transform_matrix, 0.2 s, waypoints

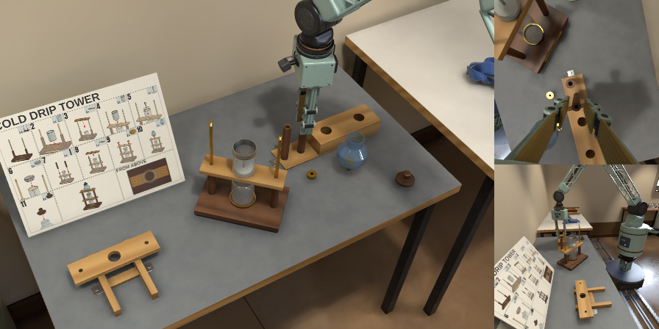R 799 -233 124, 0 0 -100, 65 -76 0, 39. Base. Camera 300 893 1275, 35 -58 -74, -84 -54 3
matrix: 0.759 0.651 -0.001 0.799 0.651 -0.759 0.001 -0.233 0.000 -0.002 -1.000 0.124; gripper: 0.039
base: 0.000 0.000 0.000

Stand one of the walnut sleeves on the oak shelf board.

matrix: 0.759 0.651 -0.002 0.799 0.651 -0.759 0.002 -0.233 0.000 -0.003 -1.000 0.123; gripper: 0.000
